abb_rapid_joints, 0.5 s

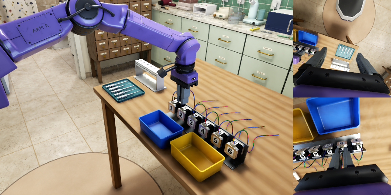R joints 109 -1 -31 52 54 -73 2, 648 -381 122, 4 0 -100, 15 99 0, 13. L joints 151 -10 44 73 15 -96 75, 463 -60 381, 0 0 -100, 0 100 0, 94. Torso joints 763. Camera 59 -841 578, 57 64 -52, 74 -67 -1
T_ROB_R: MoveAbsJ [109.1,-0.9,-31.0,52.1,54.2,-73.2,2.3], vmax, fine, tool0;
T_ROB_R: g_MoveTo 13.2;
T_ROB_L: MoveAbsJ [151.0,-9.9,44.4,72.7,15.3,-95.7,75.0], vmax, fine, tool0;
T_ROB_L: g_MoveTo 94.0;
Set_torso [762.7];

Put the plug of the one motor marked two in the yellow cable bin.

T_ROB_R: MoveAbsJ [125.2,-4.2,-32.9,60.7,55.2,-84.2,5.3], vmax, fine, tool0;
T_ROB_R: g_MoveTo 0.0;
